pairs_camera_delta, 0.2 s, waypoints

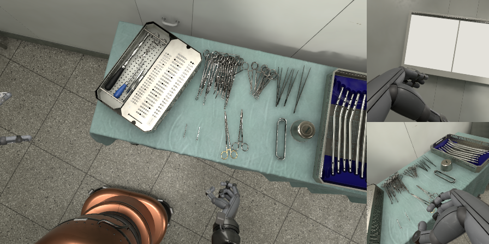R 91 177 805, -53 -57 63, 84 -26 47, 12, tips 14 22 90, 14 58 92, 5 37 62, -9 34 55. L -358 -9 611, 83 -39 39, 30 91 27, 81, tips 13 10 103, 18 -89 104, 3 -89 105, -11 -90 102. Camera 1072, 0 -11 -99

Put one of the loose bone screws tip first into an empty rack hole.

R: position x=-10 y=-21 z=+41 rotation rx=-8.0 ry=+1.9 rz=+3.3 grip=-2 thumb thumb_x=+0 thumb_y=-1 thumb_z=+0 index index_x=+0 index_y=-2 index_z=+0 middle middle_x=+0 middle_y=+0 middle_z=+1 ring ring_x=+1 ring_y=+0 ring_z=+0 | L: position x=-13 y=-6 z=+0 rotation rx=+0.0 ry=-0.2 rz=-2.0
